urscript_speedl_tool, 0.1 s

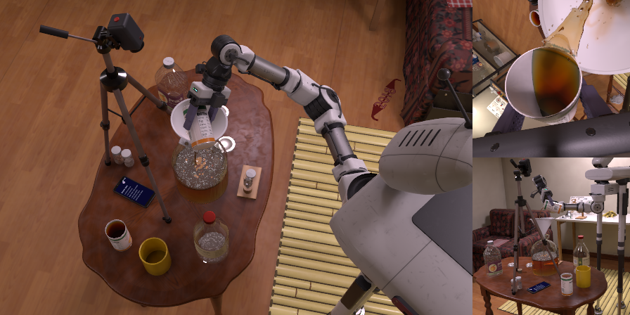R -104 1170 794, -36 78 -52, 67 60 43, 64. Base. Camera 1639, 0 86 51, 100 0 0

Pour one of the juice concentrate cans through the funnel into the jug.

speedl(in_tool([-0.005, 0.006, 0.004, 0.00, 0.00, 0.00]), a=5)
rq_move(130)
set_base([0.000, 0.000, 0.00])
